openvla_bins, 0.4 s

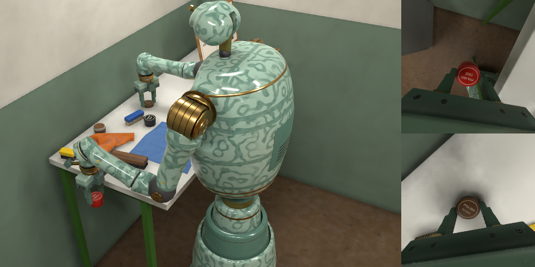R -248 -149 2067, 1 82 57, 75 -38 54, 53. L -383 227 1585, 1 82 57, 47 -50 72, 53. Base. Camera 1075, 0 -82 -57

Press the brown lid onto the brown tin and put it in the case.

129 114 116 128 128 128 100 128 128 128 128 128 128 100 128 128 128
